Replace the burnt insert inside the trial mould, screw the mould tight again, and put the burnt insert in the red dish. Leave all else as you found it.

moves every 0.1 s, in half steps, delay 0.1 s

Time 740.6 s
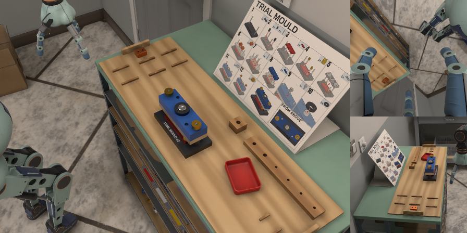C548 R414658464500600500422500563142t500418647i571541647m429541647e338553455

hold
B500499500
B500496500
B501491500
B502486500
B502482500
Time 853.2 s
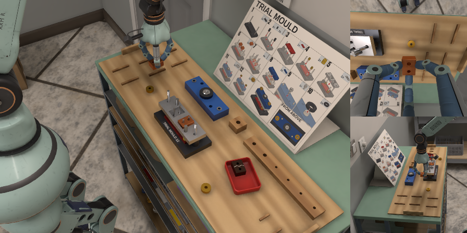C548 R483675461500600501497499600028t500478646i521512645m484510645e417562431

R541480401
R541486399
R541494399
R538510405
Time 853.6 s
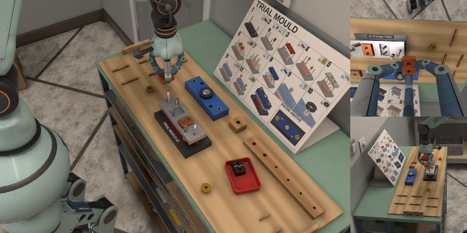C548 R492672439500600501497499600028t500477646i521511645m484510645e419562425

R536526415t501519490i479483486m514491492
R525538442
R513542471
R503526490t501519491m513491493
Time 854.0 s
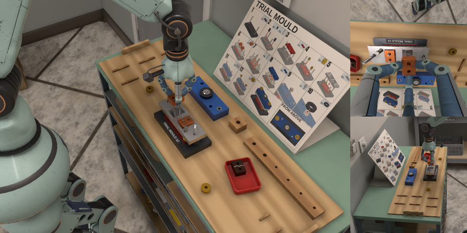C548 R497679425500600501497499600027t500478645i521511645m484510645e427565422

R500508498
hold
hold
hold
Rt501519491i479482486m512491494
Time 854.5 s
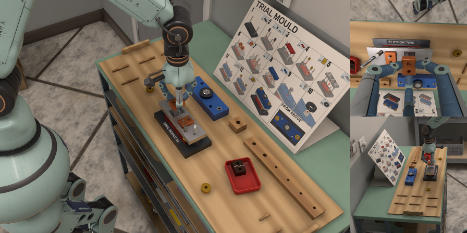C548 R497680425500600500497500600028t500478646i521511645m484510645e427565422

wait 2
Rt501519491
Rt501519491
Rt501519491m511492494
Rt501519491
Rt501519491
R500502500t501519491
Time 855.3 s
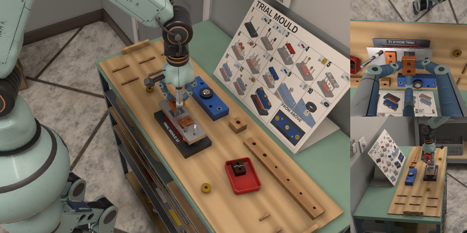C548 R497680425500600500497500600028t500478646i521511645m484510645e427565422

R500504502500504502500t501519491
R500506502498506504500t501519491m510492494
R500506502t501519491
R500506502t501519491
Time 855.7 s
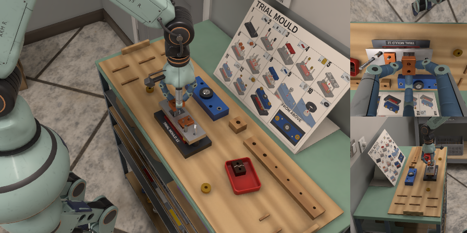C548 R497682425498600499499501600028t500478646i521511645m484510645e429566422

R498504500t501519491
R500504500t501519491i479481486
R500504500t501519491
R500506500t501519491
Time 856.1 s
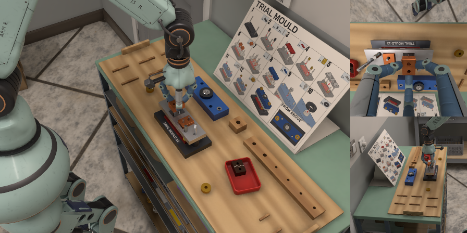C548 R497683425498600499499501600028t500477646i521511645m484510645e429566422

R500508500t501519491
R500508500t501519491i480481486m510493495
R500508500t501519491
R500510500t501519491
